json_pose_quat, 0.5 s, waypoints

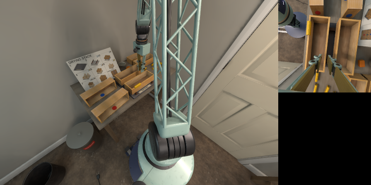R 565 -375 159, -1 2 -100, 100 -4 -1, 26. Base. Camera 36 157 690, 47 -45 -76, -69 -72 0
{"arm": {"position": [0.565, -0.375, 0.159], "rotation": [0.010, -0.721, -0.693, -0.001], "gripper": 0.026}, "base": [0.000, 0.000, 0.000]}

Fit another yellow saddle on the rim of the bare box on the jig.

{"arm": {"position": [0.666, -0.520, 0.126], "rotation": [0.000, -0.733, -0.680, 0.001]}}
